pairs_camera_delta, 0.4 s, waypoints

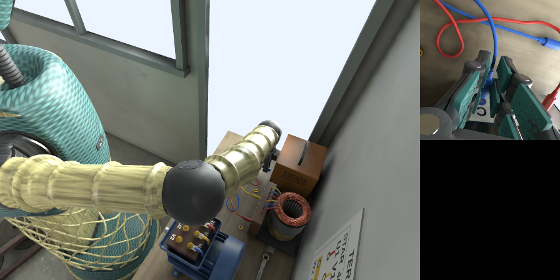R 220 106 1055, 9 57 82, 46 -75 47, 12. Camera 1709, 2 -64 -76

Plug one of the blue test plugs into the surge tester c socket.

position x=+9 y=+4 z=-4 rotation rx=-0.1 ry=+0.3 rz=-0.2 grip=-12
